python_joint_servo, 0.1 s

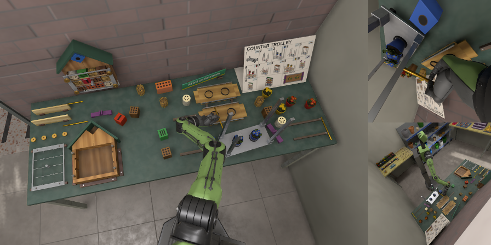R joints -12 51 54 -92 -46, 61 -705 155, -79 -56 26, -13 -27 -95, 0, tips 17 38 105, 19 53 108, 6 44 66, -10 36 62. Torso joints 802. Base. Camera 96 -130 1381, 11 -37 -92, -96 -27 -1
arm.servo_j([-0.208, 0.883, 0.940, -1.602, -0.794])
arm.gripper.move(0.000)
arm.move_thumb(0.017, 0.038, 0.105)
arm.move_index(0.019, 0.053, 0.108)
arm.move_middle(0.006, 0.044, 0.066)
arm.move_ring(-0.010, 0.036, 0.062)
torso.move(0.802)
base.move(0.000, 0.000, 0.000)

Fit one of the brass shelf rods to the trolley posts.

arm.servo_j([-0.222, 0.881, 0.956, -1.616, -0.788])
arm.move_thumb(0.021, 0.057, 0.093)
arm.move_index(0.023, 0.034, 0.093)
arm.move_ring(-0.010, 0.036, 0.061)
